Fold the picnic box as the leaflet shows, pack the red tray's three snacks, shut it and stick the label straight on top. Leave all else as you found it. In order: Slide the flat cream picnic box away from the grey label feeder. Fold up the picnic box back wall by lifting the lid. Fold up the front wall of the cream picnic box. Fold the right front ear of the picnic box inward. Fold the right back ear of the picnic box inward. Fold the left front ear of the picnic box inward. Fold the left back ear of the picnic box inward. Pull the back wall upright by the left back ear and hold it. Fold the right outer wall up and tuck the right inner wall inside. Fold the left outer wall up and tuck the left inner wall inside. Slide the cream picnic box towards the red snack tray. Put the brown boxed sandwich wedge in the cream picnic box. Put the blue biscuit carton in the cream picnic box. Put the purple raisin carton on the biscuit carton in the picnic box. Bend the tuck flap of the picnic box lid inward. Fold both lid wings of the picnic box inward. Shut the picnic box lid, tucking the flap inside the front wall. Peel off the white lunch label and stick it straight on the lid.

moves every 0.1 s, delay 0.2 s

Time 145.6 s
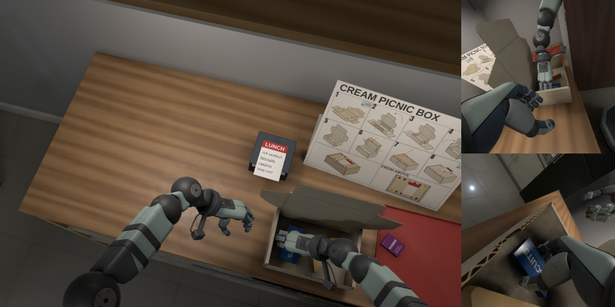C568 R550765289504599513405500530057t513508605i517581607m503576606r489576602e597672228 L510736294511590458403500475037t513485604i518436605m503436605r490436602e447663252

R501458499
R503449498500501500500
R508452496500503500500i500499500e509474483
R521466493500508500500i500498500
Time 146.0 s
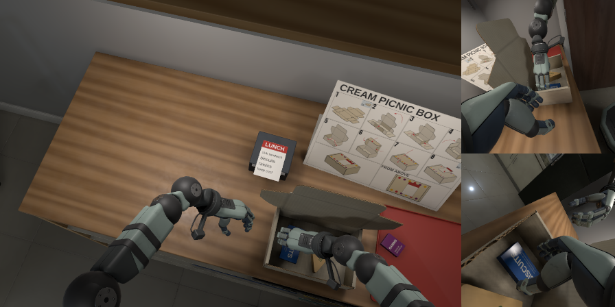C568 R550753289504599513405500530065t513502605i517584606m503577606r489577602e598666226 L510736294511590458403500475037t513485604i518436605m503436605r490436602e447663252

R535481490500514500500i500498500
R542491489500517500500i500498500
R542496488500517500500i500498500
R541498488500517500500i500497500
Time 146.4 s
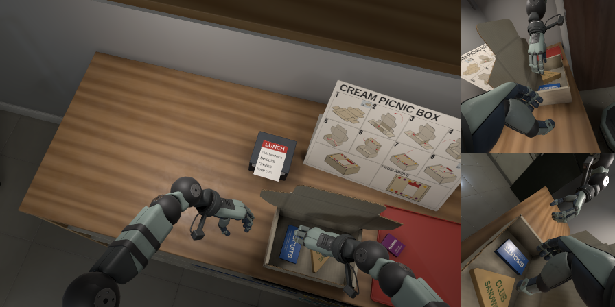C568 R563740285507599513412500547064t513502605i517582606m503577606r489577602e607654214 L510736294511590458403500475037t513485604i518436605m503436605r490436602e447663252

R540498489500517500500i500501500
R541498489500517500500i501498500
R541498489500517500500t500502500i501500500
R541498489499517500500t500507500i500497500m500498499e518500481
